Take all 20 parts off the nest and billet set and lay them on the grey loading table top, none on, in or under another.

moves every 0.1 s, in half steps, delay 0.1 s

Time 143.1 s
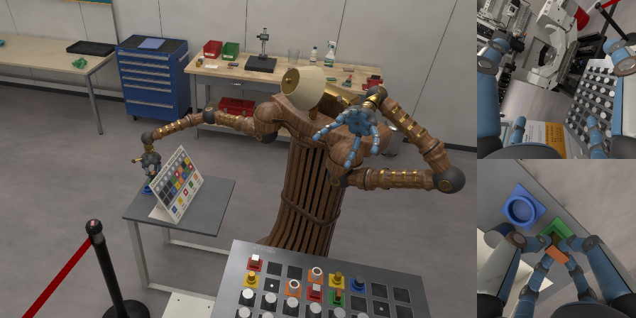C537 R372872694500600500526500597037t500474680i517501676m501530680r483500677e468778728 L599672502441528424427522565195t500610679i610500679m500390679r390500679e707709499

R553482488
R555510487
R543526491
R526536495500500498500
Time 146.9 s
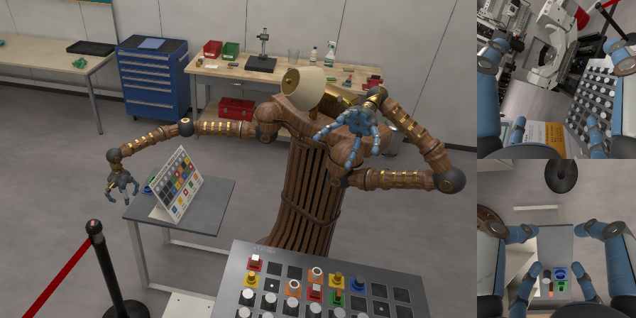C537 R354839601501600500448500586090t500446679i555500679m500555679r446500679e437762663 L599672502442528424427522564195t500610679i610500679m500390679r390500679e708709499

R579484406498472500500e498498484
R588488413500472498500e500504484
R595490418500470498500
R599490423498470498500
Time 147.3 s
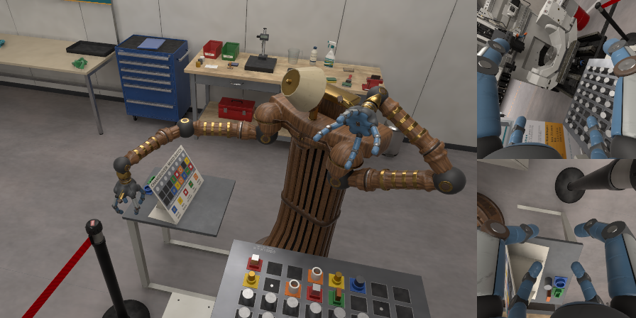C537 R373836577500600501429499570090t500446679i555500679m500555679r446500679e437760659 L599672502441528424427522565195t500610679i610500679m500390679r390500679e707709499

R604494431498472498500
R607494437500472498500
R607494439500472498500
R607496439500472498500
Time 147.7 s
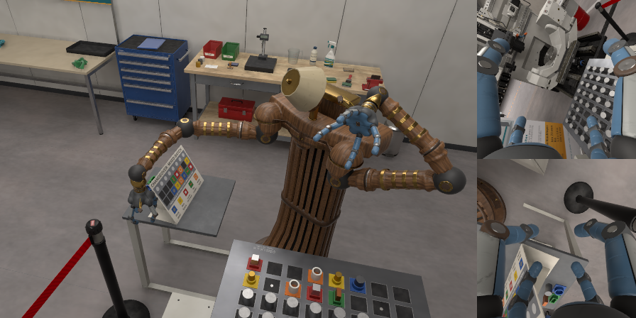C537 R393835563499600500417499555090t500446679i555500679m500555679r446500679e437759658 L599672502441528424427522565195t500610679i610500679m500390679r390500679e707709499

R609496438500472498500
R610496440500472498500
R610496440498472498500
R610498440498470498500e500512452
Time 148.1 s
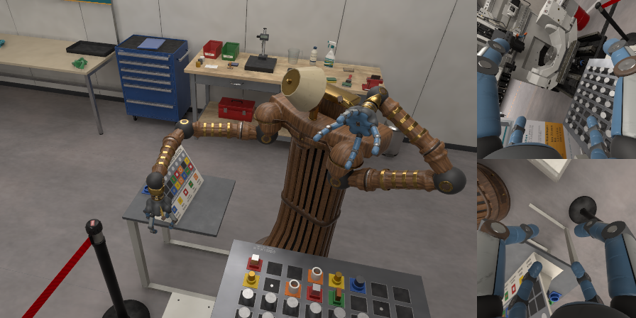C537 R416834550499600501407499536090t500446679i555500679m500555679r446500679e437758652 L599672502442528424427522565195t500610679i610500679m500390679r390500679e707709499

R610496440500470498500
R610496440500472498500
R610496440500472498500
R610498442500472498500
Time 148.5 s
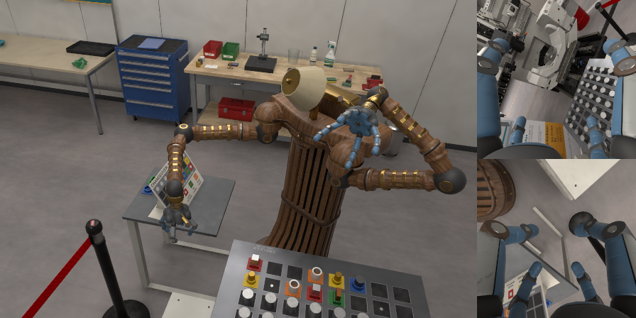C537 R440834536499600500401499514090t500446679i555500679m500555679r446500679e437758641 L600672502441528424427522565195t500610679i610500679m500390679r390500679e708709499

R610496442500472498500
R608496441500470500500
R608496441500470500500
R610496442498472498500
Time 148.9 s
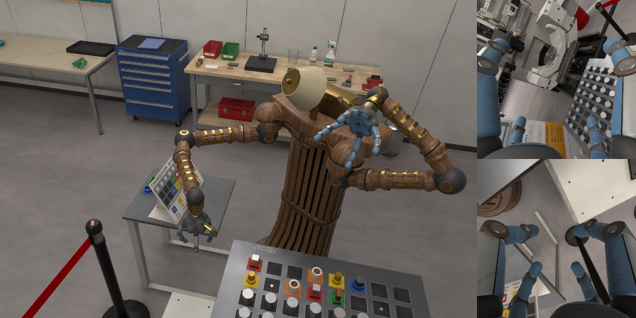C537 R464833523499600500400499492090t500446679i555500679m500555679r446500679e440757624 L600672502442528424427522564195t500610679i610500679m500390679r390500679e708709499

R610496442498472498500e530512414
R608496443500472498500
R608498443500472500500
R608498443498470500500
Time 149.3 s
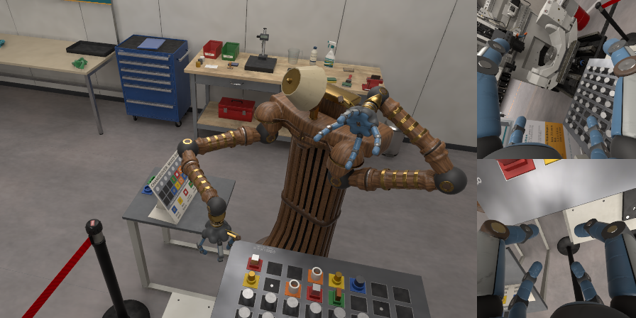C537 R488833509500600501404500471090t500446679i555500679m500555679r446500679e447758605 L600672501441528424427522564195t500610679i610500679m500390679r390500679e708708499

R608498443498472498500
R602500445498476498500
R595506450498480500500
R580514458498488500500
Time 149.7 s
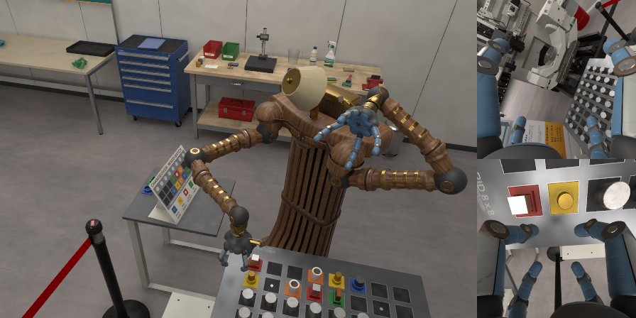C537 R512833496500600500413500451090t500446679i555500679m500555679r446500679e458758585 L600672501442528424427522564195t500610679i610500679m500390679r390500679e708708499

R565522468
R540526481
R519526492
R506516499
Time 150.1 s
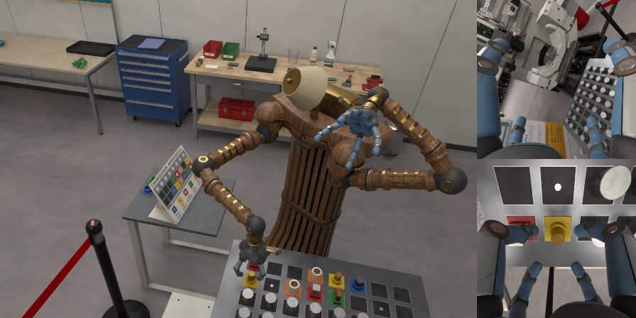C537 R526838488500600501415500447090t500446679i555500679m500555679r446500679e467760574 L600673501441528424427522565195t500610679i610500679m500390679r390500679e707708499

hold
hold
hold
R500498502
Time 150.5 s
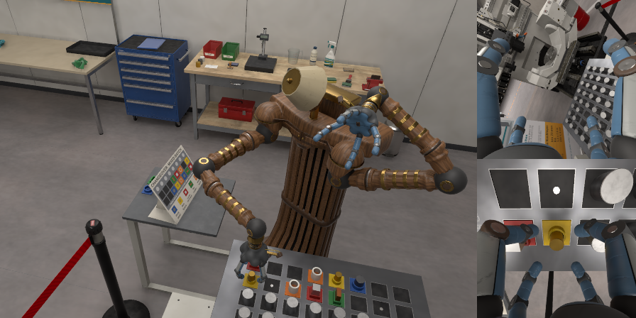C537 R527840488500600500415500447090t500446679i555500679m500555679r446500679e468762574 L600672502441528424427522565195t500610679i610500679m500390679r390500679e707708499

hold
R498498504
R497500504
hold
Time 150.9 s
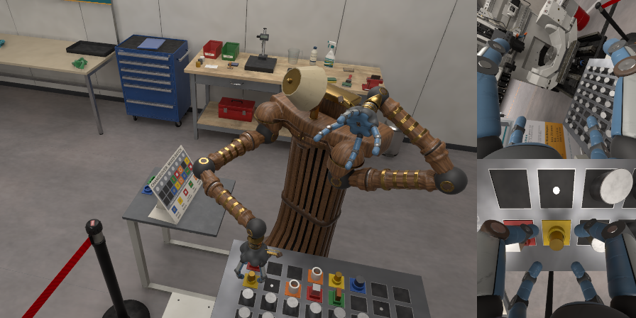C537 R527840488500600500415500447090t500446679i555500679m500555679r446500679e468762574 L600672501441528424427522565195t500610679i610500679m500390679r390500679e707708499

hold
hold
R500518504t500506500i494500500m500494500r506500500
R500540504t500512500i488500500m500488500r512500500
R500552502t500513500i487500500m500488500r513500500e506540497
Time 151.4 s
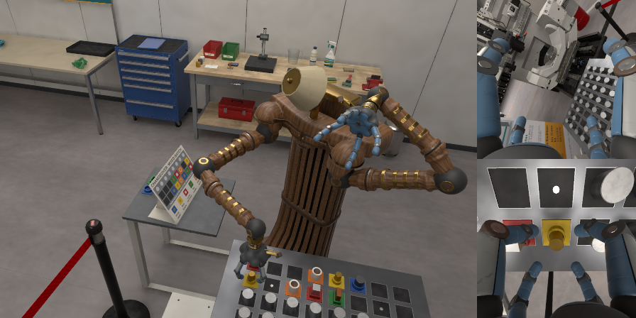C537 R527842488500600500415500447087t500447679i554500679m500554679r447500679e468762574 L600672502441528424427522565195t500610679i610500679m500390679r390500679e707708499

R500552502t500513500i487500500m500487500r513500500e507540495
R500546504t500513500i487500500m500487500r513500500e506530497
R500532504t500513500i487500500m500487500r513500500e505516495
R500514502t500513499i487500499m500487499r513500499e504510498
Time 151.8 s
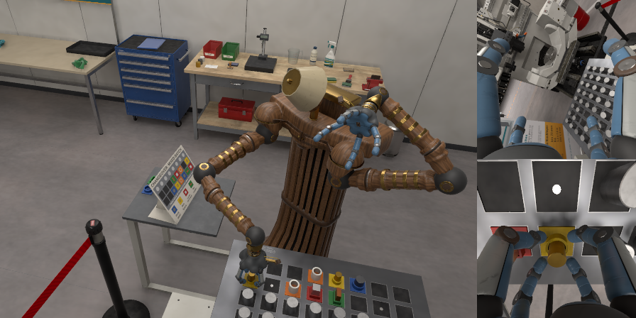C537 R527853488500600500415500447054t500464679i538500679m500538679r463500679e468770574 L600673501441528424427522565195t500610679i610500679m500390679r390500679e707708499

Rt500506499i488500499m500488499r508500499e504508498
R500498502500500500500t500499499i499500499m500499499r503500499
Rt500509495i488500493m500488494r512500494
R500498504t500518491i477500487m500478487r523500487
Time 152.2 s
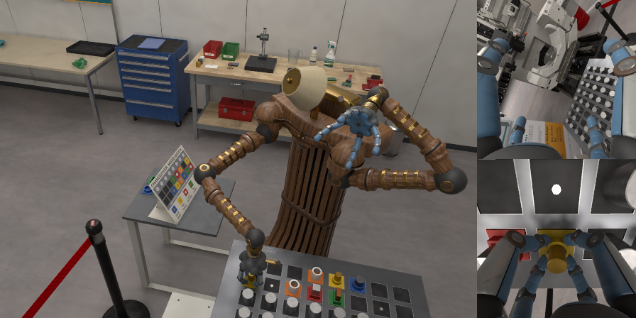C537 R527855488500600500415500447039t500471680i530500680m500530680r471500680e469771574 L600672502441528424427522565195t500610679i610500679m500390679r390500679e707708499

R500484504t500523488i468500482m500469482r531500482
R500464502
R500436502i470499483
R495416507
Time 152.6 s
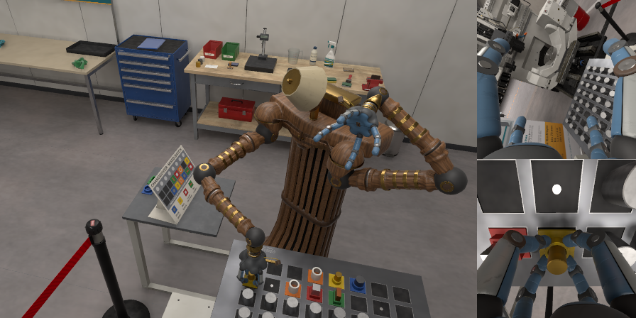C537 R527852488500600500415500447036t500473678i528501679m500529679r473500678e468769574 L600672501441528424427522565195t500610679i610500679m500390679r390500679e707708499

R465412524500506500500
R435424542500514500500
R408450557500518500500
R395474565500522500500
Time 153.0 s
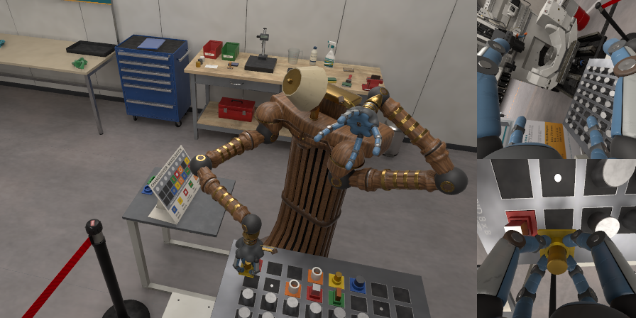C537 R520836492500600500413499451036t500473678i528500679m500529678r473500678e462760580 L600672501441528424427522565195t500610679i610500679m500390679r390500679e707708499

R389492568502524500500
R391498568502524500500
R393498567502522500500
R393498567502522500500e459506592
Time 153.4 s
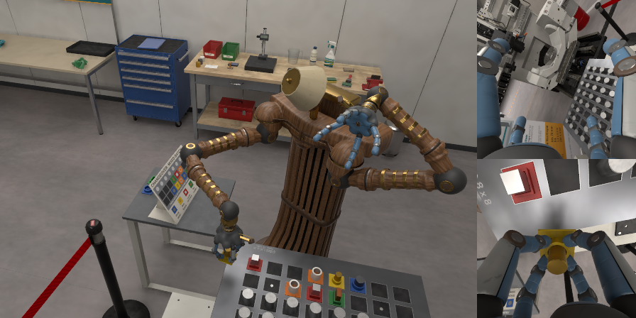C537 R496833506500600499406500467036t500473678i528500679m500529678r473500678e449757600 L599672502441528424427522565195t500610679i610500679m500390679r390500679e707708499

R393498567500522500500
R391500568500522500500
R392500570502524500500
R393498567502524500500
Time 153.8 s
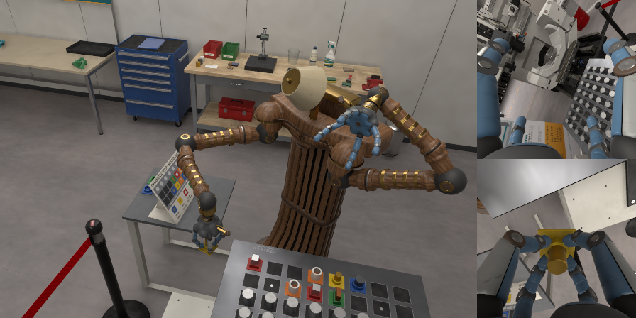C537 R469833522500600499401500485036t500473678i528500679m500529678r473500678e440758625 L600672502441528424427522565195t500610679i610500679m500390679r390500679e708708499

R393498567500522502500
R393498567500522502500
R393498567500522502500
R393498567500522500500e495506561
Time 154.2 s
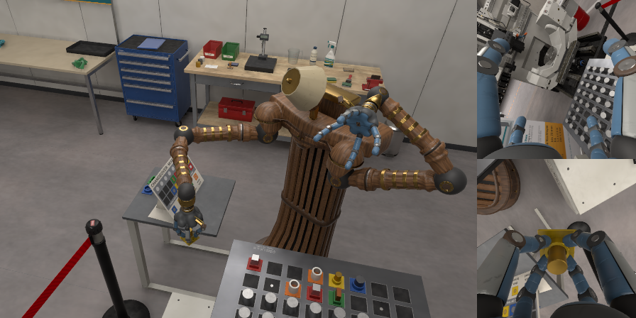C537 R448834535500600500400500501036t500473678i528500679m500529678r473500678e437758639 L600672502441528424427522565195t500610679i610500679m500390679r390500679e708708499

R393498567500524500500e497512561
R393498567500524502500e498508553
R393498567500522502500e501498544
R395500567502522502500
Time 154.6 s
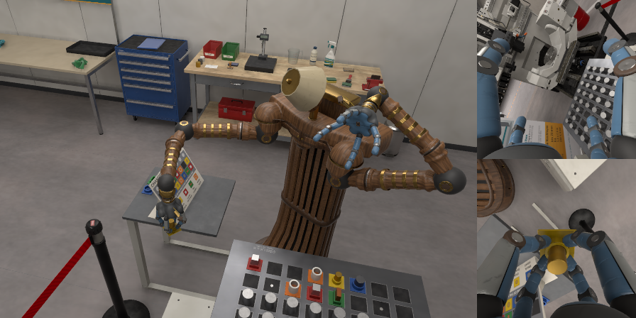C537 R424834549500600499402501518036t500473678i528500679m500529678r473500678e437759653 L599672502441528424427522565195t500610679i610500679m500390679r390500679e708709499

R395500565500522502500
R395498565500522502500
R394498569500524502500
R396500571500522502500
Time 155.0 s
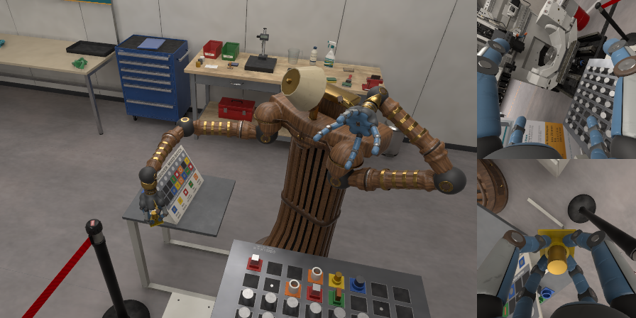C537 R401835563501600500406501535036t500473678i528500679m500529678r473500678e437759661 L599672502441528424427522565195t500610679i610500679m500390679r390500679e708709499

R400504575500522502500
R404506576500522502500
R409508580500522502500
R414512585500524502500t500521489r529498483
